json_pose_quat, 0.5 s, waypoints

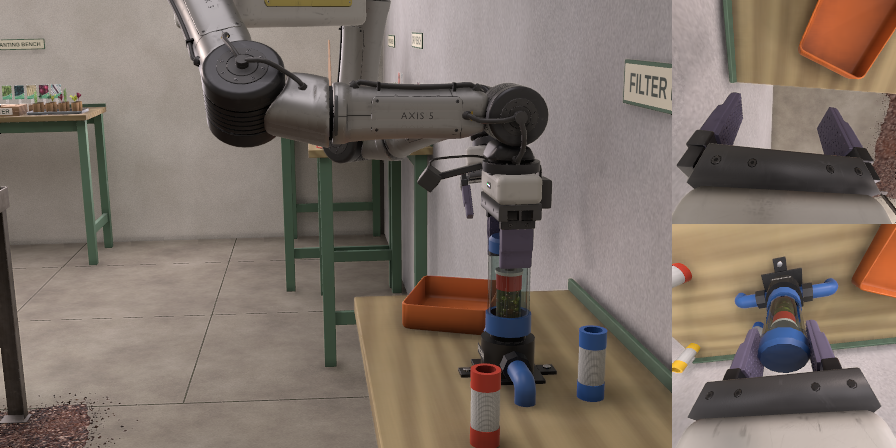R 559 -146 162, 0 0 -100, -72 70 0, 51. L 352 173 142, 31 -24 -92, -78 -61 -10, 94. Camera 1117 -1081 445, -66 72 -22, 74 67 -2
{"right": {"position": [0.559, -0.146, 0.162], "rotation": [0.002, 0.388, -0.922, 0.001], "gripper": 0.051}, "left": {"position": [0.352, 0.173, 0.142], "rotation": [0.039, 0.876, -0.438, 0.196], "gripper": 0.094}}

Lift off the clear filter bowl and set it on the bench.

{"right": {"position": [0.560, -0.144, 0.164], "rotation": [-0.002, 0.801, -0.598, -0.001], "gripper": 0.040}, "left": {"rotation": [0.038, 0.877, -0.437, 0.196]}}
